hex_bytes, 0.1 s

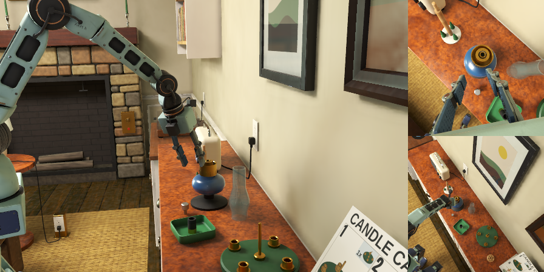R -49 371 1191, 25 92 29, 90 -12 -41, 51. Camera 542, -1 24 97, 100 3 0

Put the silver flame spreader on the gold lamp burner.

75A7C682871E902935A0D
